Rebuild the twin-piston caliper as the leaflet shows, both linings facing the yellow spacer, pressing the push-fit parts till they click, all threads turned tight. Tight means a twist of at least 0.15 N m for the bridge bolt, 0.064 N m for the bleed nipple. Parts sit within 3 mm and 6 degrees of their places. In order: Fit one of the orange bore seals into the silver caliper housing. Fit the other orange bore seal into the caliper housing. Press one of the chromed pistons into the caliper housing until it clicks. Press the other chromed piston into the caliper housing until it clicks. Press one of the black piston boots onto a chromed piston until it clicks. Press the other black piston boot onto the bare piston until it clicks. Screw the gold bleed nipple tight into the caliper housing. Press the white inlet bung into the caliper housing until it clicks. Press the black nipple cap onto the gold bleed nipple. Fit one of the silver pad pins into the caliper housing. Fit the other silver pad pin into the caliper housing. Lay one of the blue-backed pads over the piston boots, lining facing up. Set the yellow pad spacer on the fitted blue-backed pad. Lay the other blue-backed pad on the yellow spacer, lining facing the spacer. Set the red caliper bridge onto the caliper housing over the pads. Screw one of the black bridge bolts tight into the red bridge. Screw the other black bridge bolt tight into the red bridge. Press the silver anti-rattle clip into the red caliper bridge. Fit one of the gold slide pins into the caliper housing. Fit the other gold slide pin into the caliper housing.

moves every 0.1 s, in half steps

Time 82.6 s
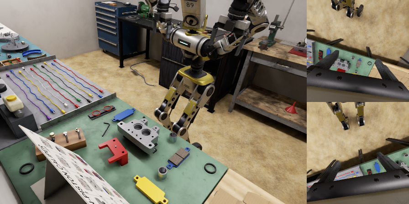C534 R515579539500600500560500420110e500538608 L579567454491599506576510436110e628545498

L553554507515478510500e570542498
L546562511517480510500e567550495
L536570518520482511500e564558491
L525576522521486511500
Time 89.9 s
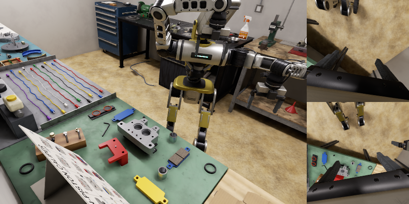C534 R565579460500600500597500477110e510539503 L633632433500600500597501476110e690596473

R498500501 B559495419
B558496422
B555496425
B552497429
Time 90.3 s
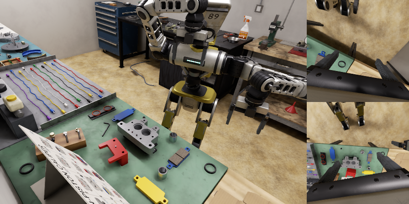C534 R537579442500600500589500454110e493539498 L596632400500600500589500454110e661596426

B548497435
B543498441
B538498449
B532499457
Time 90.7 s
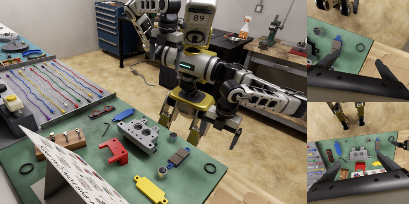C534 R513579433500600500579500439110e480539496 L564632381500600500579500439110e632596395

B525499466
B517499476
L504498501 B510500486
R504498501
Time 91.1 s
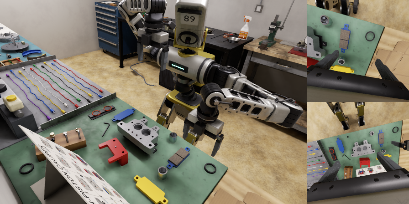C534 R502579431500600500574500433110e474539496 L549632375500600500574500433110e618596383

hold
hold
hold
hold
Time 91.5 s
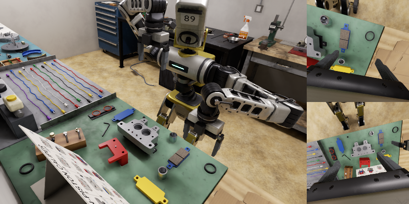C534 R503579431500600500574500433110e475539496 L550632375500600500574500433110e619596383

hold
hold
R479522508
R455544516
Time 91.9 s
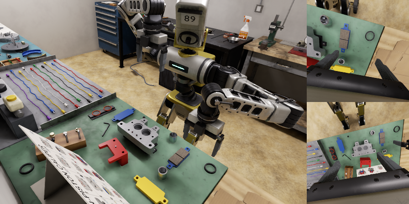C534 R501581431500600500574500433110e473539496 L550632375500600500574500433110e619596383

R436562525
R429572527e442522538
R425576528e444526540
R425576528e444530540
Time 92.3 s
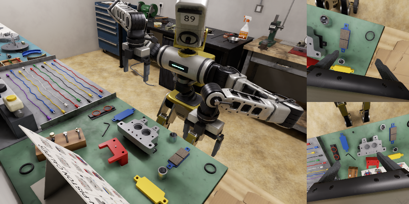C534 R487595437500600500574500433110e461544504 L549632375500600500574500433110e619596383

R423576529e448534538
R423576529
R425574528
R425574528500502500460
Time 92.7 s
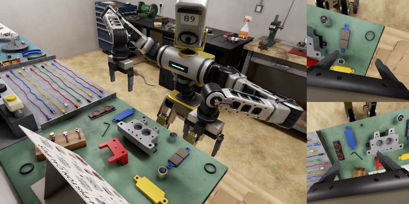C534 R468614444500600500574500433110e450552512 L549632375500600500574500433110e619596383

R425576530500502500460
R425576530500500500460e467538533
R425576528501500502482
R425574528
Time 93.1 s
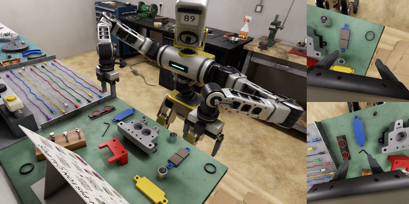C534 R452630450500600500574500433056e442561520 L549632375500600500574500433110e619596383

R425576528
R427578528e470562529
R432584524e470572527
R440586522e476568519
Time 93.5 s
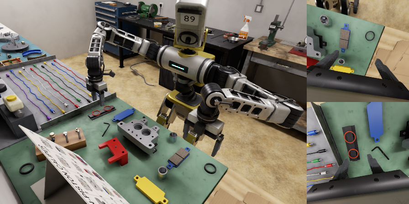C534 R437648456500600500574500433056e436574525 L549632375500600500574500433110e619596383

R460578515
R483564507
R496538501
hold
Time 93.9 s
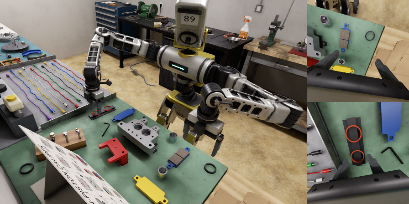C534 R433659457500600500574500432056e433582526 L549632375500600500574500433110e619596383

hold
R500498500
R500500500
R499512502
R499522502
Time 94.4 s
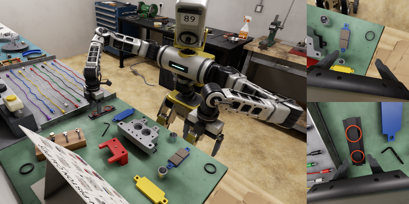C534 R433660458500600500574500433056e433582526 L549632375500600500574500433110e619596383

R501520502
R500512500
R500508500
R500506500
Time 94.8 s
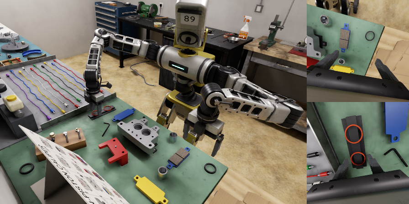C534 R433664458500600500574500432056e433584525 L549632375500600500574500433110e619596383

hold
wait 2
R499500498
R499502498
R500502500
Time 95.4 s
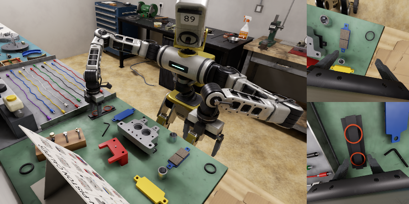C534 R433664458500600500574500432056e433584525 L549632375500600500574500433110e619596383

hold
R500500500500500500466
R500500500
hold
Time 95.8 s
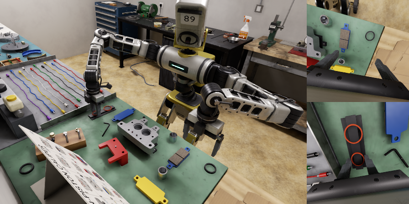C534 R433664458500600500574500432040e433584525 L549632375500600500574500433110e619596383

hold
hold
hold
R513480493
R526460481
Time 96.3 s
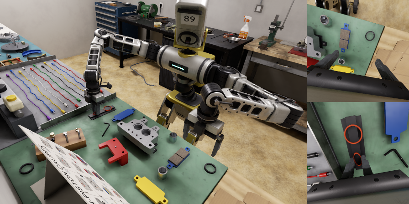C534 R434663457500600500574500432023e433583525 L549632375500600500574500433110e619596383

R550452464e508470469
R574456452e511468449
R584460443e516468436
R586466440e521470430
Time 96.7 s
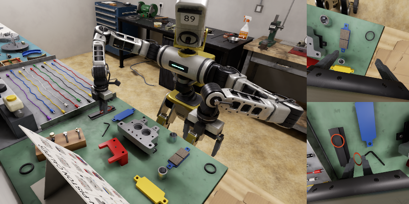C534 R445654449499600500574500432023e435577515 L549632375500600500574500433110e619596383

R588470440
R588472440
R588474440
R589476439e540482425
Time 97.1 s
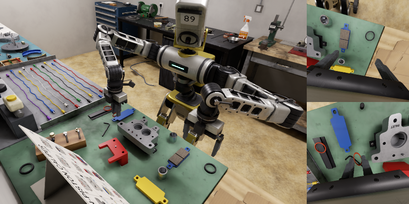C534 R466647434499600500574501432023e442572499 L549632375500600500574500433110e619596383

R589478439e547482426
R589478439e551486427
R589482439e555494428
R588488440e560500428
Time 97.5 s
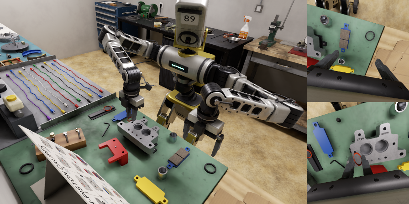C534 R486642421499600500574501432023e453570483 L549632375500600500574500433110e619596383

R580498444e557506435
R570510453e554510445
R544526470
R517534487
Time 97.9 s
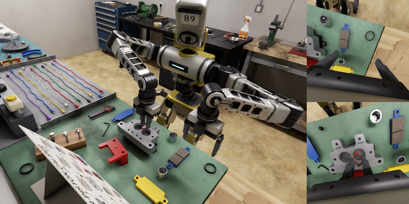C534 R500643412500600501574501432023e464572471 L549632375500600500574500433110e619596383

R501524498
hold
R500500500
hold
R500502500
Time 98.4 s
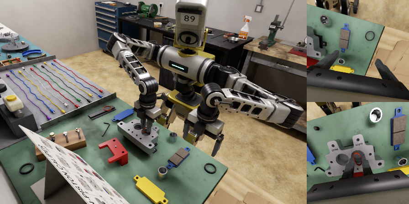C534 R501647411500600500574500432023e464573470 L549632375500600500574500433110e619596383

R502510501
R502518501
R502516501
R500510500
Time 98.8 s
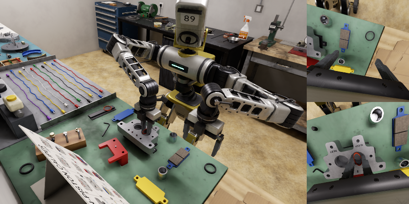C534 R501650411500600500574500432023e464575469 L549632375500600500574500433110e619596383

R500504500
R500504500
hold
hold
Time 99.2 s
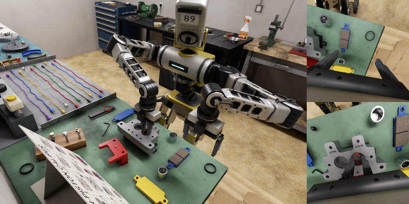C534 R501651411500600500574500432023e464575469 L549632375500600500574500433110e619596383

hold
R499500498
R497500497
hold
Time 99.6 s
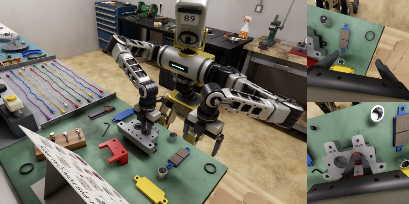C534 R501651411500600500574500433023e464575469 L549632375500600500574500433110e619596383

hold
R499500498500502500528
hold
R500500500
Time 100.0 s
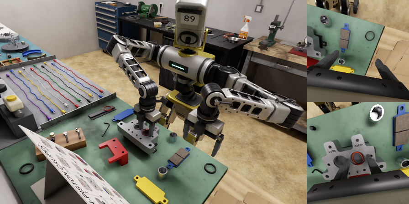C534 R501651411500600500573500432051e464575469 L549632375500600500574500433110e619596383

hold
hold
hold
R490490509
R477484523
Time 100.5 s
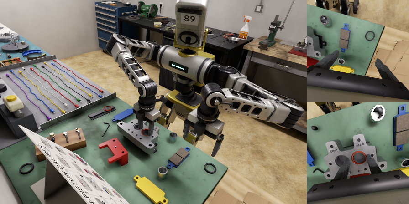C534 R499650412500600500573500432051e463575470 L549632375500600500574500433110e619596383

R456484547
R441490565
R431496574e439482576
R427500577e445484581
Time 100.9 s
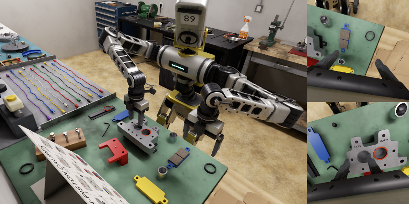C534 R486648426500600500573500432051e452571482 L549632375500600500574500433110e619596383

R429500577e448490584
R429502577500500500506e453498587
R427502577e457502590
R427504577e462508593
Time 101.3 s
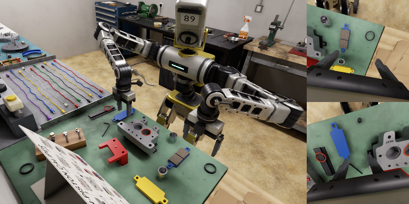C534 R473648440500600499573499432057e442570502 L549632375500600500574501433110e619596383

R427506577e469512595
R427508577e475516595
R429510577
R431514574
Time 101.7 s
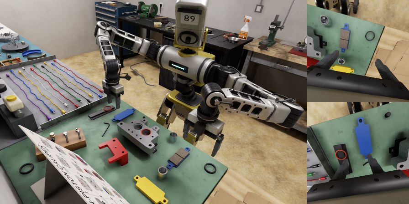C534 R457650457500600499573499432057e436574523 L549632375500600500574501433110e619596383

R435522569e490542587
R445530558e494548570
R467538538
R485538514
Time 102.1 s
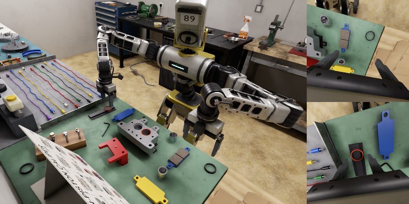C534 R446656469500600499573499432057e434582538 L549632375500600500574500433110e619596383

R497526503
hold
hold
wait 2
R499510498
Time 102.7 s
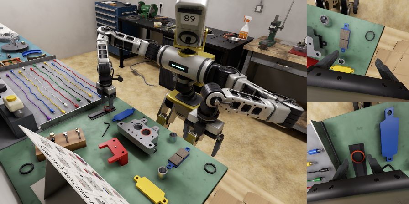C534 R446659470500600500573500432057e434584538 L549632375500600500574500433110e619596383

R500522500
R498520501e497516497
R498512501e497522503
R500508500e498514501
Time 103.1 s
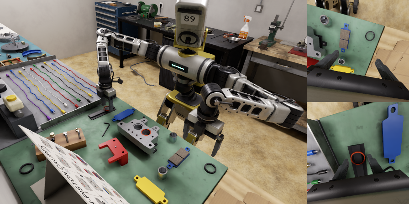C534 R446663470500600500573500432057e433587538 L549632375500600500574500433110e619596383

R500508500
hold
hold
hold
R500500500502500499466
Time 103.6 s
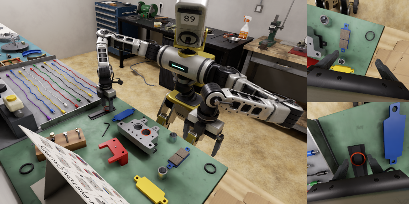C534 R446664470500600500573500432057e433587538 L549632375500600500574500433110e619596383

hold
hold
hold
R500500500498500501497
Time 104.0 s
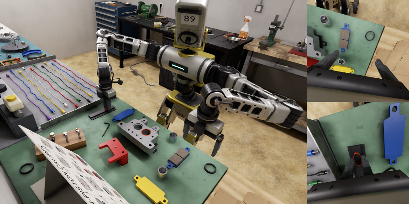C534 R446664470500600500573500432023e433587537 L549632375500600500574500433110e619596383

hold
hold
hold
R510480491
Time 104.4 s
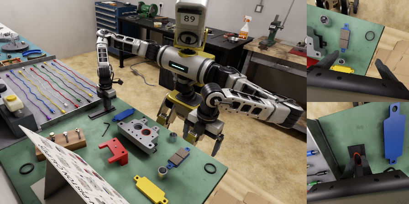C534 R446664470500600500573500432021e433587538 L549632375500600500574500433110e619596383

R521460478
R538454457
R555458440
R566462427e507466409
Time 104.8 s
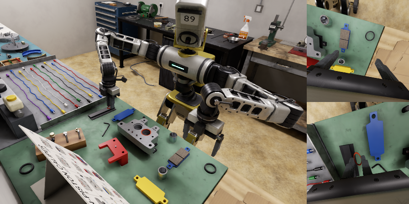C534 R452656463500600500573500432021e433583528 L549632375500600500574500433110e619596383

R569468424e514466403
R571472423e520472404
R571476425e526478404
R571478423
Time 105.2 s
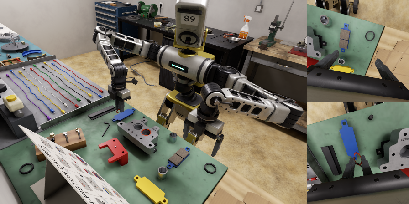C534 R468649445500600500573500432021e437576507 L549632375500600500574500433110e619596383

R571478423
R571480423
R569482424
R562490430e550496425
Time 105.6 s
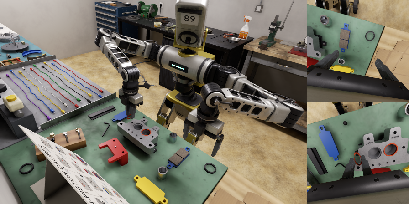C534 R483645428500600500573500432021e446574488 L549632375500600500574500433110e619596383

R555498442e546498438
R534512464
R512524484
R499520496
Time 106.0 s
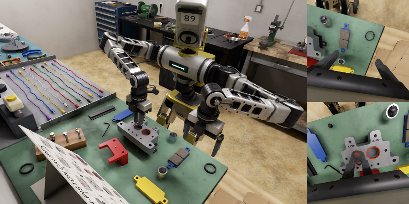C534 R491647420500600500573500432021e453576479 L549632375500600500574500433110e619596383

hold
hold
hold
R502508501
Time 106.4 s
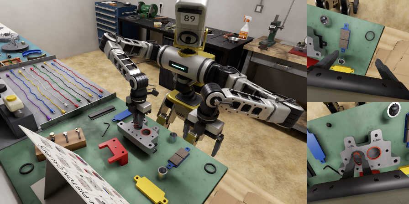C534 R491648420500600500573500432021e453576479 L549632375500600500574500433110e619596383

R503516503
R502516501
R500510500
R500506500
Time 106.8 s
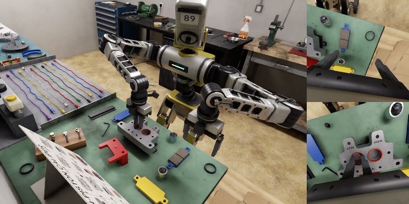C534 R492650420500600500573500432021e453577478 L549632375500600500574500433110e619596383

R500504500
hold
hold
hold
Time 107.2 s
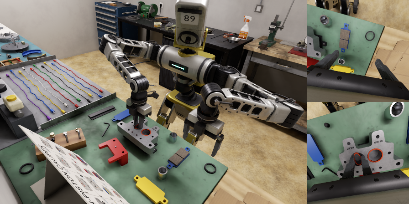C534 R492651420500600500573500432021e453578478 L549632375500600500574500433110e619596383

R498500499
R497500497
hold
hold
hold
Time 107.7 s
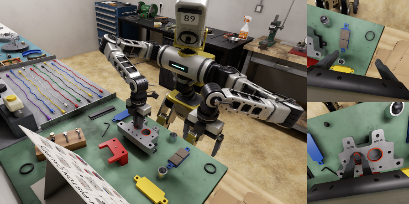C534 R491651419500600500573500432021e453578478 L549632375500600500574500433110e619596383

R500500500500498500529
hold
R500500500500500500500
hold
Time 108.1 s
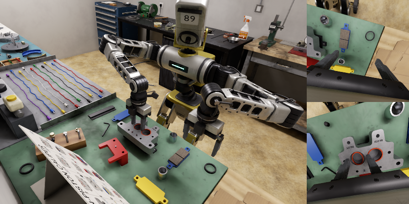C534 R491651419500600500574500432050e453578478 L549632375500600500574500433110e619596383

hold
hold
R488488511500508500500 L478510493
R474476526500516500500 L453520487
R453472548500530500500 L429528483
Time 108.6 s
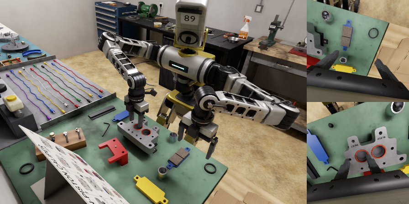C534 R487648423500600500568500426050e451576481 L543635373500600500574501433110e614597381

R435474567500542500500 L418534480500502500460
R425476578500546500500e457474594 L414540479500502500460
R424478580502548499500 L418544478498500501460
R426480580502548499500 L428550480498500501475
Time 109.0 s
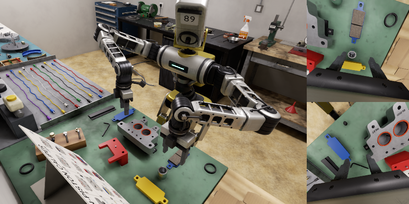C534 R472643440500600500538500408050e442571500 L525644369500600500574500432054e598599377

R424482580500548500514 L442556484
R424482580500548500500e480498605 L464556491
R423482578502548499500 L484550496
R423480578502548499500 L498530499
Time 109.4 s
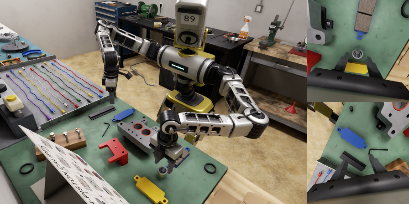C534 R457639455500600499508499400064e437572523 L519654367500600500574500432052e590604377

R424482580501548502500 L500510500
R424482580501548502500
R425482578502546499500e510522586
R435486567502540499500
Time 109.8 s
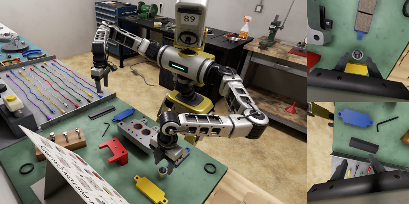C534 R439635474500600500469500405064e437577544 L519655367500600500574500432052e590604377

R449488551500532500500
R470492529501518502500
hold
hold
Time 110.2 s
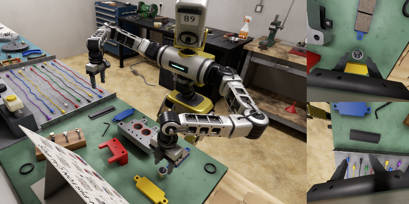C534 R434634479500600499458499409064e439580551 L519655367500600500574500432052e590604377

R500502500502500499500
hold
R500500500 L500502500
L498512501e500498500
